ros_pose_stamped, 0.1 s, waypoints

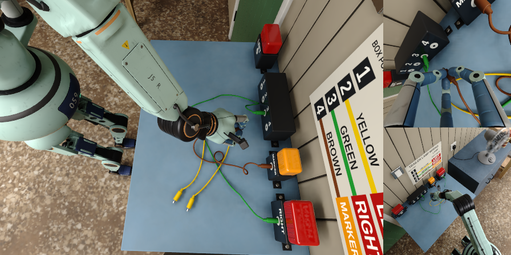R 626 -116 53, 65 26 -71, -66 -27 -70, 7, tips 0 -9 143, 12 4 144, -12 4 144. Base. Camera 492 -363 628, -1 39 -92, 100 4 0
pose: {position: {x: 0.6263, y: -0.1164, z: 0.0529}, orientation: {x: -0.769, y: 0.515, z: -0.215, w: 0.313}}
gripper: {position: 0.0071}
thumb: {thumb_x: 0.0000, thumb_y: -0.0094, thumb_z: 0.1432}
index: {index_x: 0.0121, index_y: 0.0043, index_z: 0.1444}
middle: {middle_x: -0.0118, middle_y: 0.0039, middle_z: 0.1442}
base: {forward: 0.0000, left: 0.0000, turn_left: 0.000}

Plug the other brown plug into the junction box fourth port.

pose: {position: {x: 0.6351, y: -0.1491, z: 0.0383}, orientation: {x: -0.774, y: 0.507, z: -0.212, w: 0.313}}
gripper: {position: 0.0000}
thumb: {thumb_x: 0.0000, thumb_y: -0.0084, thumb_z: 0.1423}
index: {index_x: 0.0043, index_y: 0.0026, index_z: 0.1409}
middle: {middle_x: -0.0043, middle_y: 0.0025, middle_z: 0.1405}
base: {forward: 0.0000, left: 0.0001, turn_left: 0.000}
